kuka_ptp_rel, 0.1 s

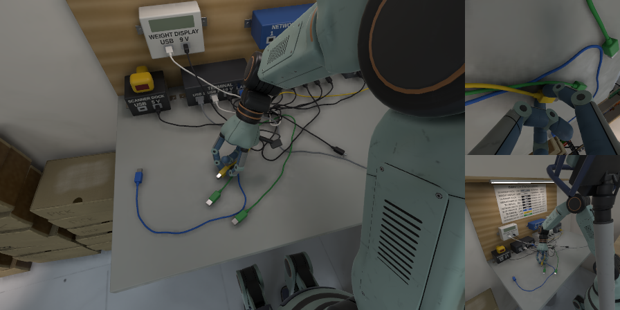R joints -3 13 111 28 64 -138, 351 130 863, -29 42 -86, -49 71 51, 19, tips 0 28 102, 12 2 145, -12 2 145. Torso joints 133. Base. Head -15 56. Camera 55 192 1371, 54 -14 -83, -26 -97 0

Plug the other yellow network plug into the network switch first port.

PTP_REL {A1 0.12, A2 -0.63, A3 -0.21, A4 -0.09, A5 0.72, A6 0.50}
GRIP(4.3)
